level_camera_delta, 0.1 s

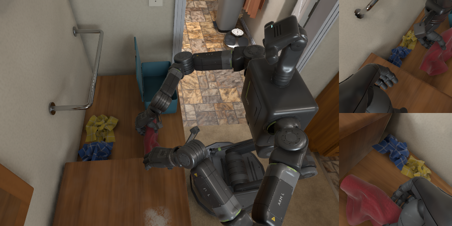R -77 927 578, 18 98 1, -98 18 -8, 43, tips 16 5 124, 22 63 126, 4 62 126, -13 61 122, -28 56 109. L -5 798 357, 0 100 0, 92 0 -38, 55, tips 15 -12 124, 21 -82 125, 4 -82 125, -12 -82 121, -27 -84 109. Base. Camera 1021, 3 80 60, 100 -3 0

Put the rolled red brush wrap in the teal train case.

R502510500500500500485t500522498i499488497m501494497r500497499l500500500 L500500500500500500499t500500500i500499500r500500500l500500500 B500500500
